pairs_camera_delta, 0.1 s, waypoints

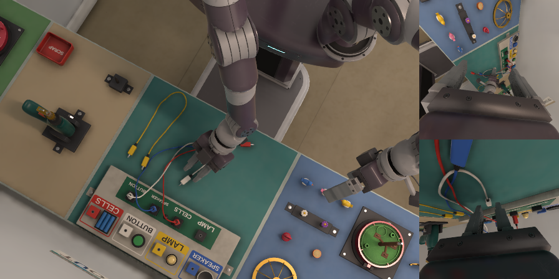R -42 86 1357, -53 58 61, 64 75 -17, 29. L 296 103 1132, -54 38 75, -68 33 -66, 94. Base. Camera 1385, 1 -21 -98

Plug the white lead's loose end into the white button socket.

R: position x=-9 y=+8 z=+7 rotation rx=+0.3 ry=-0.1 rz=-0.3 | L: position x=+0 y=+0 z=+0 rotation rx=-0.3 ry=+0.3 rz=+0.6 | base forward=-1 left=+0 turn_left=+0.0
